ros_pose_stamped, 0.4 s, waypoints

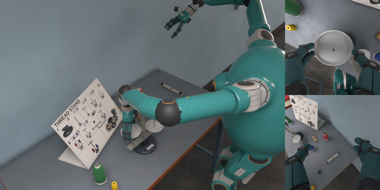R 541 -293 434, 57 43 -70, 60 -80 0, 114, tips 0 -66 146, 12 65 147, -12 65 146. L 511 328 181, 0 -1 -100, 23 -97 1, 96, tips 0 60 146, 12 -53 146, -12 -53 146. Base. Camera 31 1092 1088, 37 -70 -61, -90 -43 -5
right_pose: {position: {x: 0.5410, y: -0.2933, z: 0.4337}, orientation: {x: -0.876, y: -0.289, z: -0.367, w: 0.122}}
right_gripper: {position: 0.1140}
right_thumb: {thumb_x: 0.0000, thumb_y: -0.0664, thumb_z: 0.1456}
right_index: {index_x: 0.0115, index_y: 0.0647, index_z: 0.1465}
right_middle: {middle_x: -0.0115, middle_y: 0.0647, middle_z: 0.1464}
left_pose: {position: {x: 0.5115, y: 0.3276, z: 0.1805}, orientation: {x: 0.993, y: 0.114, z: 0.001, w: 0.005}}
left_gripper: {position: 0.0964}
left_thumb: {thumb_x: 0.0000, thumb_y: 0.0601, thumb_z: 0.1458}
left_index: {index_x: 0.0115, index_y: -0.0533, index_z: 0.1465}
left_middle: {middle_x: -0.0115, middle_y: -0.0535, middle_z: 0.1464}
base: {forward: 0.0000, left: 0.0000, turn_left: 0.000}

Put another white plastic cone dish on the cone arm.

right_pose: {position: {x: 0.5411, y: -0.2937, z: 0.4335}, orientation: {x: -0.876, y: -0.289, z: -0.367, w: 0.122}}
right_gripper: {position: 0.1143}
right_thumb: {thumb_x: 0.0000, thumb_y: -0.0671, thumb_z: 0.1456}
right_index: {index_x: 0.0115, index_y: 0.0646, index_z: 0.1463}
right_middle: {middle_x: -0.0115, middle_y: 0.0644, middle_z: 0.1463}
left_pose: {position: {x: 0.5112, y: 0.3268, z: 0.1747}, orientation: {x: 0.993, y: 0.114, z: 0.002, w: 0.005}}
left_gripper: {position: 0.0820}
left_thumb: {thumb_x: 0.0000, thumb_y: 0.0485, thumb_z: 0.1468}
left_index: {index_x: 0.0115, index_y: -0.0459, index_z: 0.1468}
left_middle: {middle_x: -0.0115, middle_y: -0.0441, middle_z: 0.1467}
